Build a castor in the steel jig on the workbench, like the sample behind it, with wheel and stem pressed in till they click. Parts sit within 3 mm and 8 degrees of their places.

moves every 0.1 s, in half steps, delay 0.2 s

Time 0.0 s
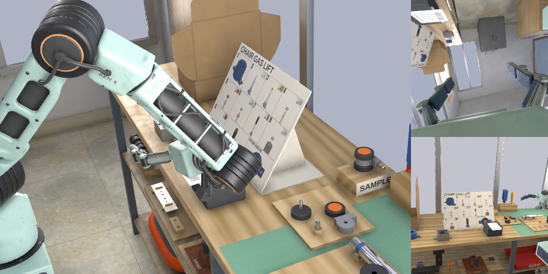C529 R464648522449518584416511447138e442569457

hold
B501502500
B503506499
B506512497
B510519496
B513524495
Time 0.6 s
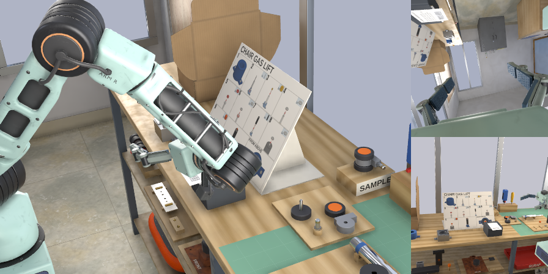C529 R464648523449517584416511447138e442569458

B514528494
B516531493
B517534492
B518535492
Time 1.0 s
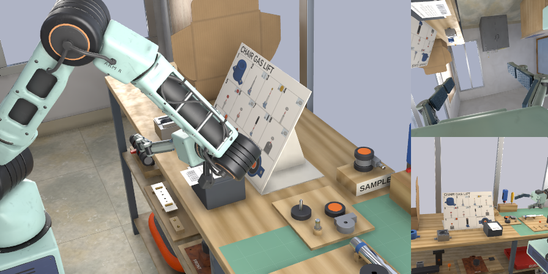C529 R465648534450517585415511448138e442569468

B517534493
B517533493
B516530494
B514526494
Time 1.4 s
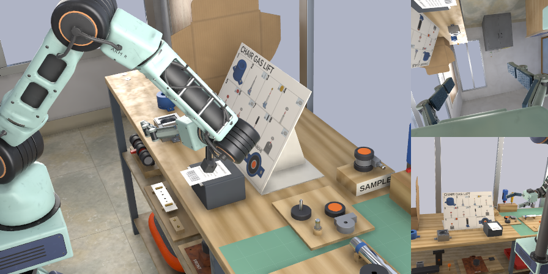C529 R467648548452518586414511450138e443569484

B511521495
B508516496
B505511498
hold
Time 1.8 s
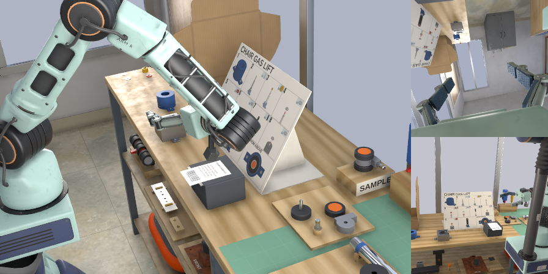C529 R470648560454518587413511452138e444569496

hold
hold
hold
hold
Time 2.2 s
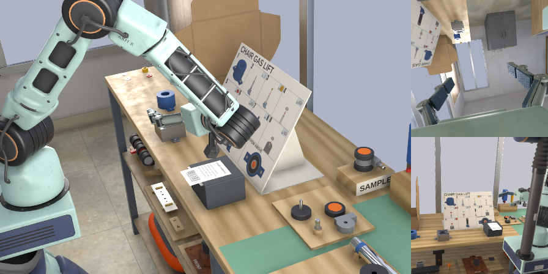C529 R470648562454518587413511452138e444569499

hold
R508504497497498494495
R516510495493496487484
R526516493488494480500
R533522493482492475479
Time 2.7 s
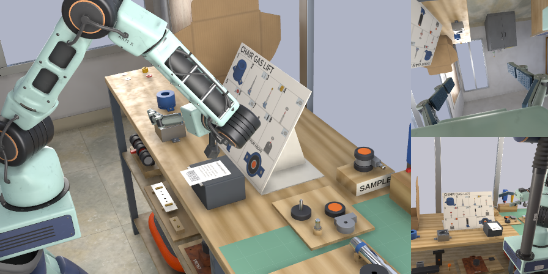C529 R470648562454519587413512451138e444569499

R540524492479490471500
R543524491480490469483
R543524491480490469500
R543526491480490469482
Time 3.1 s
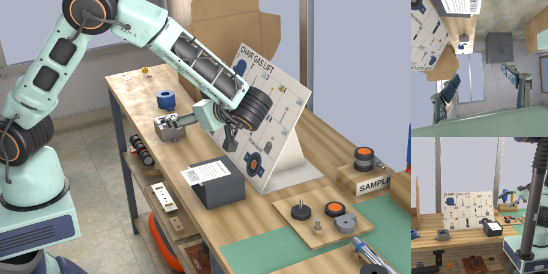C529 R478653560454538580420520444110e444568502

R542526493480490469500
R543524491477490470481
R543524491477490470500
R545526492479490471481
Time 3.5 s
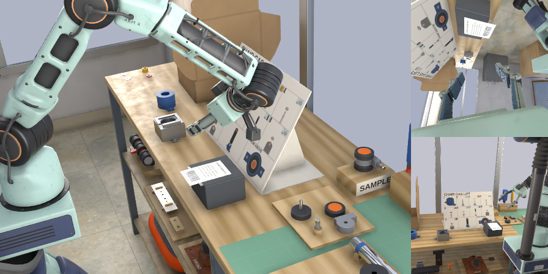C529 R487659558459559569430529434087e443567506

R546526490479490471500
R546526490478488468480
R545526492478488468500
R548526491479488471480
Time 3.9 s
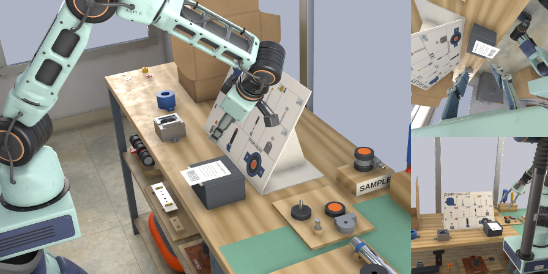C529 R497664556469578555443531424062e443566511

R548526491479488471500
R548526491479486471488
R546526490479486471500
R547526488479486471500
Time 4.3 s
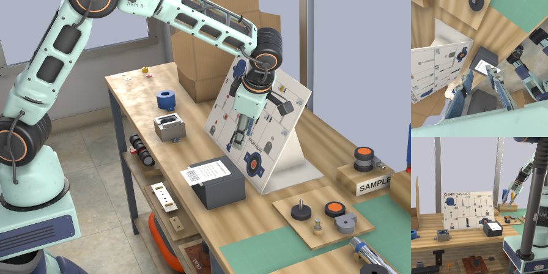C529 R507670554483591539458529414036e442565515

R547526488478486473500
R548526487478484473500
R549526488479484471500
R549526485480484469500
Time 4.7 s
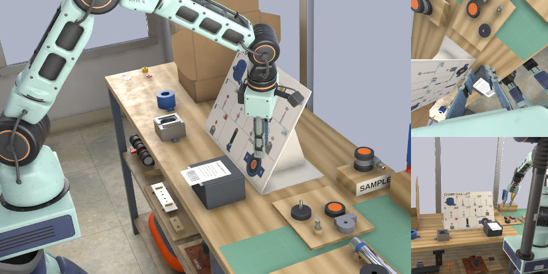C529 R518676551499597522474521406032e442565520

R546526486481484472500
R547528484481484472500
R544530485483484473500
R537534486484486475500
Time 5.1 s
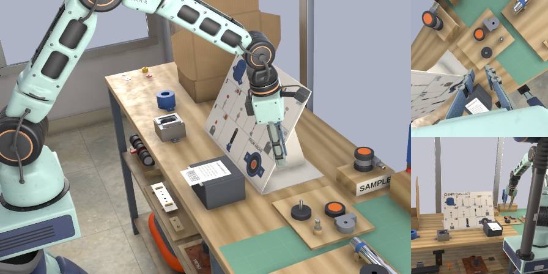C529 R528682548519598508490510401032e443566525

R523542490490492485500
R512550495497496494500
R504540497
R501526498
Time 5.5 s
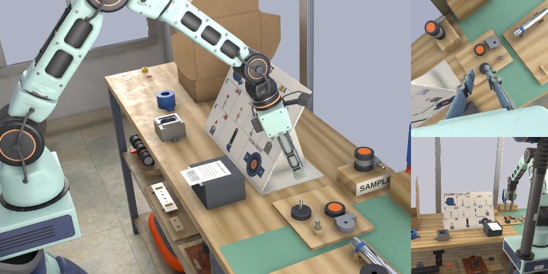C529 R536690545534594500501500400032e446568530

R498514499
R498508499
hold
hold
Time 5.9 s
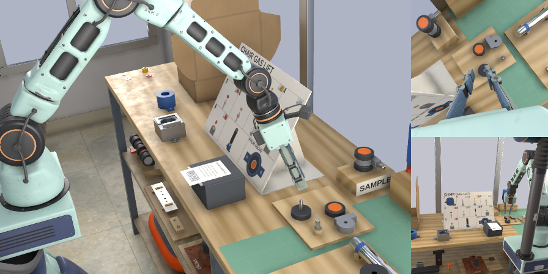C529 R537697545535594501502500400032e449571531

hold
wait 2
R501516494
R502534488500500500495
R503550486
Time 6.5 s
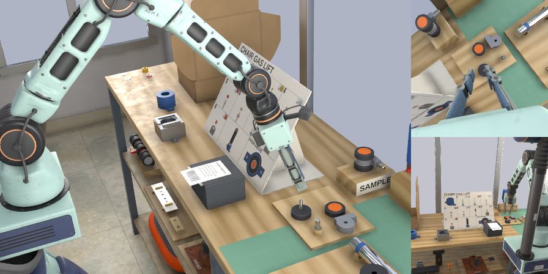C529 R537697545535594501502500400032e449571531

R502552488500500500493
R501544494
R499534497
R500518500
